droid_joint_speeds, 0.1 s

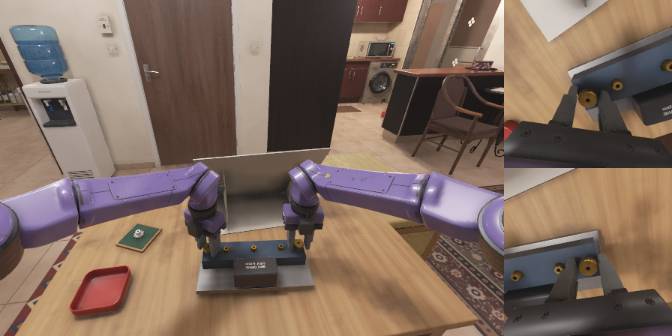R joints 119 20 50 77 101 86 14, 570 -127 70, 0 0 -100, 4 -100 0, 36. L joints 116 24 58 81 92 89 -10, 556 120 71, 0 0 -100, -50 -86 0, 35. Torso joints 575. Base. Camera 126 0 568, 86 0 -50, 0 -100 0

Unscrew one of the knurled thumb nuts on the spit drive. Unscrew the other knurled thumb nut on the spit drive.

[0.11, -0.08, -0.17, 0.00, 0.22, -0.11, 2.04, 0.62, 0.00, 0.02, 0.01, 0.03, -0.01, 0.00, -1.03, 0.62, 0.001, 0.000, 0.000, 0.00]
